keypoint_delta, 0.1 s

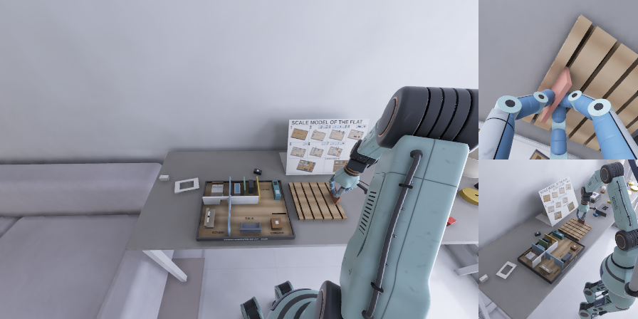R 448 627 431, 1 100 1, -100 1 -2, 3, tips 0 -13 146, 6 5 146, -7 5 145. Base. Camera 692, 0 69 72, 100 0 0

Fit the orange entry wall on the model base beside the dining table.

R500499500496500500505500500t500514493i488492490m512491492 B500500500
